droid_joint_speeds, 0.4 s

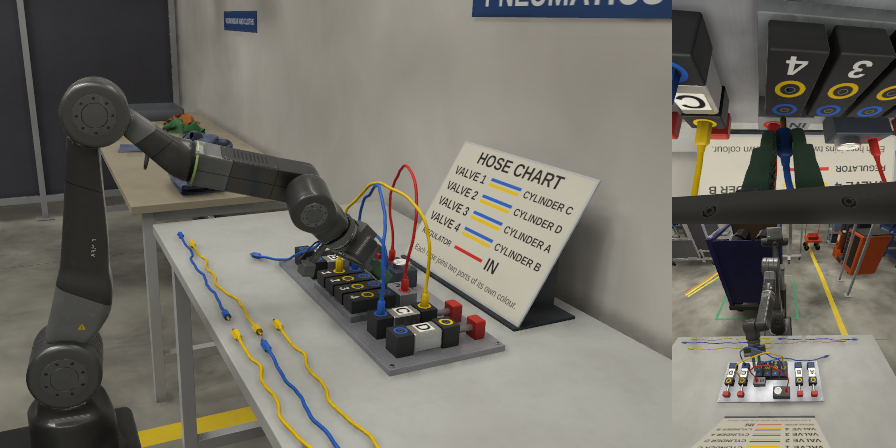R joints 6 18 87 18 33 -28, 622 -79 90, 69 11 -71, -18 98 -3, 13. Torso joints 282. Base. Camera 69 -1106 551, 39 87 -30, 92 -40 2

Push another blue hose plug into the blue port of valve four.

[0.00, 0.00, 0.00, 0.00, 0.00, 0.00, 1.00, 0.000, 0.000, 0.000, 0.000]
